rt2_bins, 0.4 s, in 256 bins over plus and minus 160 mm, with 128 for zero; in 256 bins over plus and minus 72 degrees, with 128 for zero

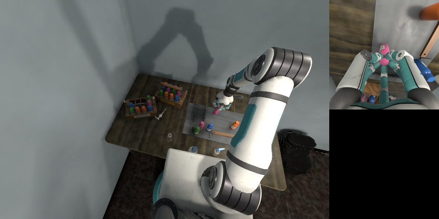R 599 -85 107, 0 0 -100, -69 73 0, 19, tips 0 -17 146, 17 -6 146, 10 14 146, -10 14 146, -16 -5 147. Base. Camera 10 200 923, 51 10 -86, 20 -98 0

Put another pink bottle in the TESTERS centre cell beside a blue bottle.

0 128 128 142 128 128 128 250 128 131 126 125 130 126 127 126 126 130 125 125 131 129 125 128 128 128
